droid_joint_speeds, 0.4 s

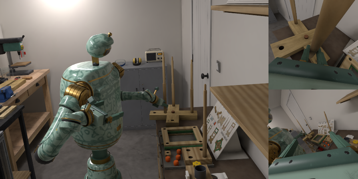R joints -13 48 58 119 -71 103 -63, 285 -361 488, 36 93 -7, 90 -37 -23, 110. L joints -33 34 22 127 15 -85 -87, 292 558 156, 43 68 -59, 84 -54 0, 23. Torso joints 413. Base. Camera 777 -1365 911, -34 89 -30, 94 33 -7

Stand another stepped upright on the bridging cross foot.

[0.00, 0.00, 0.00, 0.00, 0.00, 0.00, 0.00, 0.00, -0.14, -0.16, 0.40, -0.29, 0.00, 0.01, 0.20, 0.99, 0.000, 0.000, 0.000, 0.000]
